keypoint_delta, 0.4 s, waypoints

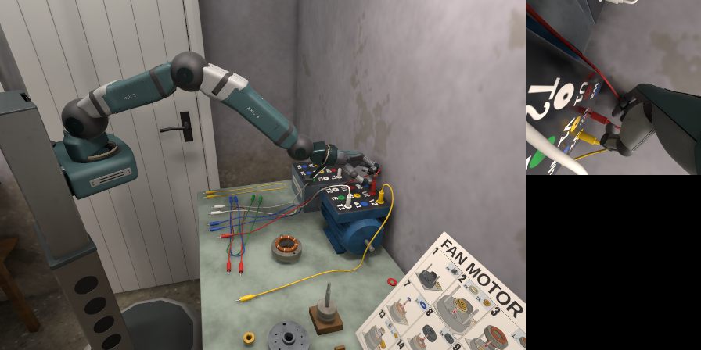R 308 453 761, 67 41 -62, 69 -6 72, 7, tips 17 30 107, 18 62 107, 6 43 74. Base. Camera 657, -2 49 87, 100 3 0

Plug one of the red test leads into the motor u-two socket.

R505495492503500505494500494t500505500i499496501m499500500 B500500501
